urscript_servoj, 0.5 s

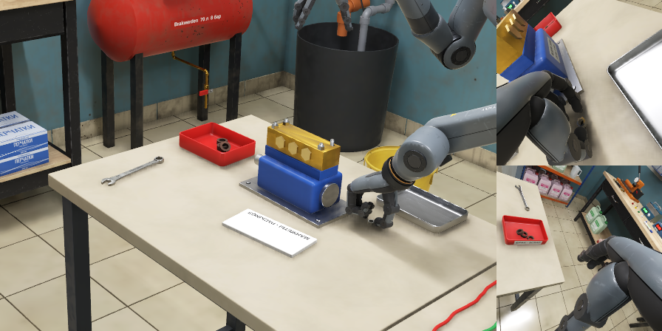R joints 9 10 -18 135 -2 -106 22, 480 -174 263, 0 0 -100, 100 0 0, 96, tips 17 -13 122, 29 106 123, 6 107 125, -18 107 121. L joints -13 75 -32 118 62 -24 -13, 392 313 4, -1 0 -100, -73 68 0, 11, tips 17 -27 108, 26 -65 109, 6 -44 75, -13 -40 66. Torso joints 738. Base. Camera 634 1745 787, 0 -90 -43, -100 -3 5
servoj([0.1646, 0.1676, -0.3060, 2.3567, -0.0263, -1.8522, 0.3815]) # right
rq_move(0) # right
set_thumb([0.017, -0.013, 0.122]) # right
set_index([0.029, 0.106, 0.123]) # right
set_middle([0.006, 0.107, 0.125]) # right
set_ring([-0.018, 0.107, 0.121]) # right
servoj([-0.2326, 1.3093, -0.5542, 2.0569, 1.0775, -0.4254, -0.2327]) # left
rq_move(227) # left
set_thumb([0.017, -0.027, 0.108]) # left
set_index([0.026, -0.065, 0.109]) # left
set_middle([0.006, -0.044, 0.075]) # left
set_ring([-0.013, -0.040, 0.066]) # left
set_torso([0.738])
set_base([0.000, 0.000, 0.0000])

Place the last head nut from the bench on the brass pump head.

servoj([-0.2268, 1.3003, -0.5617, 2.0462, 1.0778, -0.4243, -0.2391]) # left
rq_move(226) # left
set_ring([-0.013, -0.041, 0.066]) # left
